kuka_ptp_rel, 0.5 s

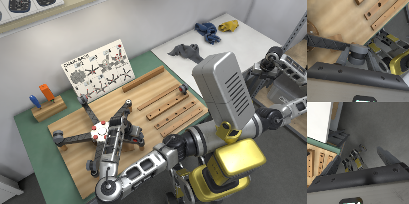R joints 134 89 -109 122 -76 110 -110, 301 -379 258, 0 0 -100, -57 -82 0, 110. L joints 65 115 -68 135 115 -72 -17, 238 344 171, 5 -34 -94, -57 -78 25, 49. Torso joints 378. Base. Camera -231 400 1124, 55 -18 -81, -31 -95 -1

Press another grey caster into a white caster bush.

R: PTP_REL {A1 -0.03, A2 -0.20, A3 -0.03, A4 -0.03, A5 0.05, A6 -0.07, A7 0.13}
L: PTP_REL {A1 -0.41, A2 -0.29, A3 -0.74, A4 -0.28, A5 -0.44, A6 0.73, A7 -0.35}
L: GRIP(70.5)
